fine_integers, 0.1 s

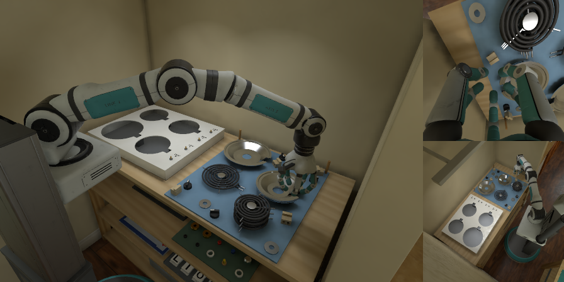R 474 -597 174, 0 0 -100, 97 25 0, 41, tips 0 -29 146, 27 -9 147, 17 23 146, -17 23 146, -27 -9 147. Base. Camera -262 -688 761, 74 43 -51, 51 -86 2
47385,-59707,17428,-19281,-24791,-78,4080,0,-2852,14643,2697,-894,14686,1670,2306,14629,-1654,2285,14632,-2698,-898,14687,0,0,0

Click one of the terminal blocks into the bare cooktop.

47356,-59694,15222,-19284,-24797,-83,4082,0,-2838,14595,2720,-831,14630,1697,2330,14642,-1626,2330,14643,-2720,-834,14632,-1,2,0
